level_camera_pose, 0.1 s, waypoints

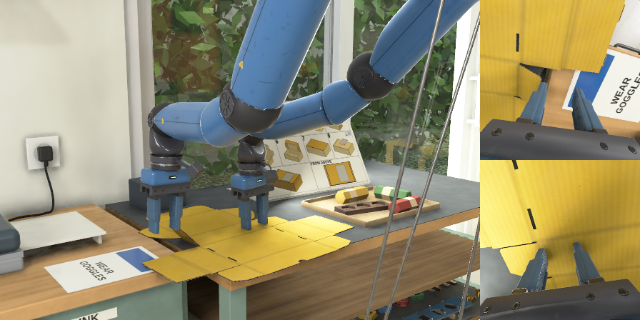R 32 407 1295, 4 100 4, -77 6 -63, 42. L -162 363 1132, -5 100 -4, -77 -7 -64, 41. Base. Camera 1283, 0 19 98, 100 1 0
R508602574504600504423506437042 L460591533495600496423493436041 B500500500

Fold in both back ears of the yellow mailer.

R508603574505600505423507437043 L466588539495600495423493437042
